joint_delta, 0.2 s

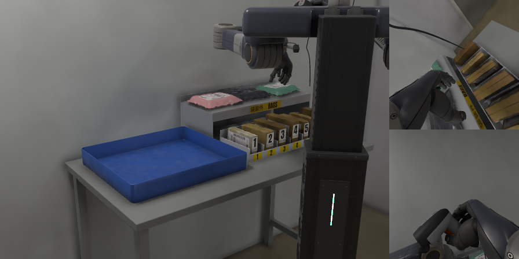R joints 26 71 -49 90 74 -32 44, 576 49 1375, 13 95 -29, 82 6 57, 37, tips 15 17 124, 20 69 125, 4 70 125, -13 69 122, -28 67 109. L joints 26 94 -91 64 82 -67 -7, 635 146 1078, -1 35 -94, -73 64 25, 74, tips 15 -3 125, 21 -91 126, 4 -91 125, -13 -91 121, -27 -91 108. Torso joints 657. Base. Camera -1325 200 1461, 94 16 -30, 16 -99 -1

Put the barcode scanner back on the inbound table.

R499500500495507501493485t501529492i500484495m500492498r501496499l500500500 L496498500493501500496499t500500500i500500500m500500500l500498500 B483504499
